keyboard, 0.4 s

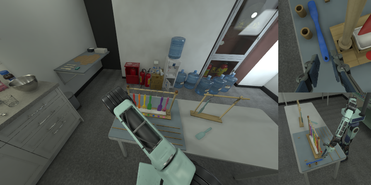R -159 771 614, 10 86 49, 97 2 -23, 26. Base. Camera 1600, 0 67 74, 100 0 0

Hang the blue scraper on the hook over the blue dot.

> d2 w7 k1 q1 l1
